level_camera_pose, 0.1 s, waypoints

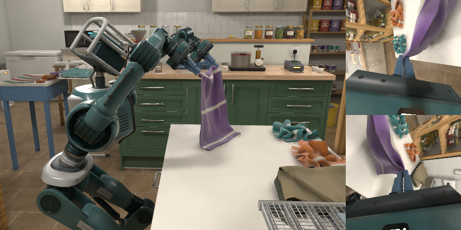R 98 190 1297, 74 65 -16, 59 -75 -30, 4. L 199 192 1490, 66 67 -34, -60 74 30, 4. Base. Camera 1312, 0 28 96, 100 0 0
R525547574574565484559425470004 L550548623566567466440574530004 B500500500

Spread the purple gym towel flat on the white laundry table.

R525544574574565484559425470000 L550542623566567465441574531001 B500501500
